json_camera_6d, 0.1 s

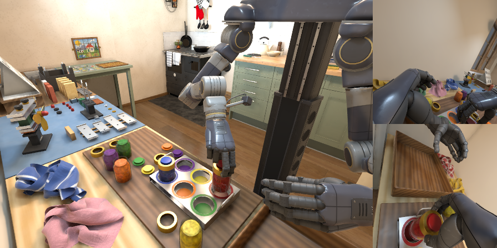R 109 123 580, 1 89 45, 11 45 -89, 49, tips 13 15 124, 24 79 125, 6 79 125, -10 43 56, -22 42 51. L 190 118 389, -60 0 80, 80 3 60, 77, tips 15 -1 124, 21 -93 126, 4 -92 125, -13 -93 122, -28 -94 107. Base. Camera 524, 0 -88 -47
{"right": {"position": [0.109, 0.123, 0.580], "rotation": [0.994, -0.058, 0.094, 0.110, 0.445, -0.889], "gripper": 0.049, "thumb": [0.013, 0.015, 0.124], "index": [0.024, 0.079, 0.125], "middle": [0.006, 0.079, 0.125], "ring": [-0.010, 0.043, 0.056], "little": [-0.022, 0.042, 0.051]}, "left": {"position": [0.190, 0.118, 0.389], "rotation": [0.025, -0.999, 0.024, 0.802, 0.034, 0.596], "gripper": 0.077, "thumb": [0.015, -0.001, 0.124], "index": [0.021, -0.093, 0.126], "middle": [0.004, -0.092, 0.125], "ring": [-0.013, -0.093, 0.122], "little": [-0.028, -0.094, 0.107]}, "base": [0.000, 0.000, 0.000]}

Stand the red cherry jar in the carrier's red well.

{"right": {"position": [0.110, 0.124, 0.582], "rotation": [0.994, -0.054, 0.096, 0.110, 0.453, -0.885], "gripper": 0.034, "thumb": [0.017, 0.050, 0.115], "index": [0.021, 0.060, 0.122], "middle": [0.006, 0.063, 0.121], "ring": [-0.010, 0.043, 0.056], "little": [-0.021, 0.042, 0.051]}, "left": {"position": [0.190, 0.118, 0.389], "rotation": [0.025, -0.999, 0.024, 0.802, 0.034, 0.596], "gripper": 0.076, "thumb": [0.015, -0.001, 0.124], "index": [0.021, -0.093, 0.125], "middle": [0.004, -0.092, 0.125], "ring": [-0.013, -0.092, 0.122], "little": [-0.027, -0.094, 0.108]}, "base": [0.000, 0.000, 0.000]}
